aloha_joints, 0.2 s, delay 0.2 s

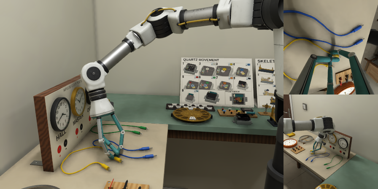R joints 88 35 -125 71 -57 62 65, 524 -141 11, -25 23 -94, -69 64 34, 14, tips 0 28 181, 6 0 199, -6 0 199. Torso joints 455. Camera 405 567 433, 3 -96 -27, -100 -3 0
[1.537, 0.610, -2.176, 1.243, -1.001, 1.086, 1.138, 0.08, 0.000, 0.028, 0.181, 0.006, 0.000, 0.199, -0.006, 0.000, 0.199, 0.455]

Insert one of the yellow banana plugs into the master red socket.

[1.598, 0.633, -2.171, 1.296, -1.002, 1.124, 1.171, 0.18, 0.000, 0.027, 0.181, -0.018, -0.003, 0.189, 0.020, -0.001, 0.188, 0.454]
